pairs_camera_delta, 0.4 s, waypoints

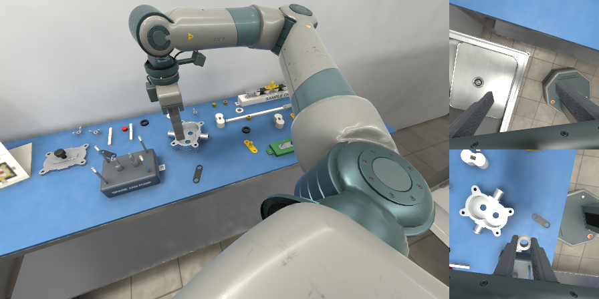R -134 -52 532, -1 65 76, 32 72 -61, 26. L -617 240 89, 0 65 76, 72 -53 45, 128. Base. Head -44 49. Camera 532, 0 -65 -76

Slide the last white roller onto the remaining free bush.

R: position x=+170 y=-9 z=+47 rotation rx=-0.2 ry=+0.4 rz=-0.3 grip=-25 | L: position x=+1 y=+0 z=+0 rotation rx=-0.1 ry=+0.0 rz=+0.0 | base forward=+0 left=+0 turn_left=+0.0 | head pan=+0.1 tilt=+0.0
